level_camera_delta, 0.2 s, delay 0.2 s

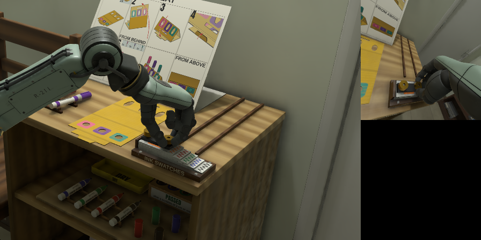R 18 480 919, 15 99 7, 89 -16 42, 10, tips 16 40 147, 32 73 150, 7 65 147, -13 52 68. Camera 537, 4 43 90, 100 -9 0

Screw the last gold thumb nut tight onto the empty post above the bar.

R498498504500495500504t498498500i499500500m500505502r500500500
